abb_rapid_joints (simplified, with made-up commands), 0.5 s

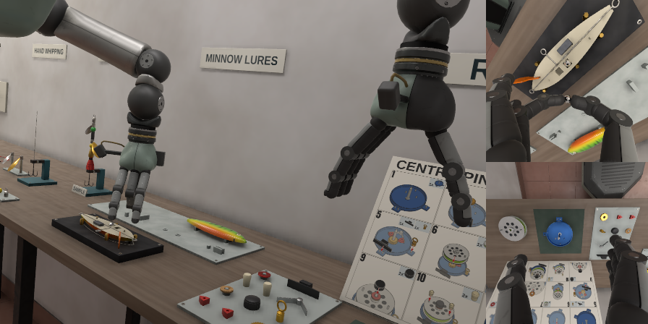R joints -16 107 3 122 -70 7 36, 374 -453 239, 0 0 -100, 0 100 0, 126, tips 0 -75 145, 23 74 147, 0 74 147, -23 74 147. L joints 77 27 -103 97 -72 -11 15, 466 108 74, -4 -2 -100, 81 59 -4, 7, tips 0 14 129, 23 -85 141, 0 -11 131, -23 -83 142. Torso joints 818. Base. Camera -149 -572 324, 83 55 -13, 56 -82 13
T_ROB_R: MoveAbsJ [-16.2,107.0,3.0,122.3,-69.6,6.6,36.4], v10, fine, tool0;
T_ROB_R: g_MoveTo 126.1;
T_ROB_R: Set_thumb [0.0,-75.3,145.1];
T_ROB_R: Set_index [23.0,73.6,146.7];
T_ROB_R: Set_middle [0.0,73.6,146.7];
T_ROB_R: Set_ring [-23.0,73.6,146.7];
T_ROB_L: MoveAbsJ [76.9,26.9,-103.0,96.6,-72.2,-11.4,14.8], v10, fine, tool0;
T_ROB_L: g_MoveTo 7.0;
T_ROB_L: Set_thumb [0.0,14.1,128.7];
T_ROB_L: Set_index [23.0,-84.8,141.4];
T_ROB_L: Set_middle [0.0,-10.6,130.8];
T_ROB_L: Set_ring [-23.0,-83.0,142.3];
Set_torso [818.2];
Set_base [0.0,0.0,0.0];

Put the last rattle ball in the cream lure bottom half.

T_ROB_R: MoveAbsJ [-16.3,107.0,3.1,122.3,-69.5,6.6,36.4], v10, fine, tool0;
T_ROB_L: MoveAbsJ [74.9,28.0,-107.0,99.0,-68.4,-13.6,5.4], v100, fine, tool0;
T_ROB_L: g_MoveTo 0.0;
T_ROB_L: Set_thumb [0.0,11.5,127.7];
T_ROB_L: Set_index [23.0,-82.7,142.5];
T_ROB_L: Set_middle [0.0,-5.8,128.4];
T_ROB_L: Set_ring [-23.0,-82.5,142.8];
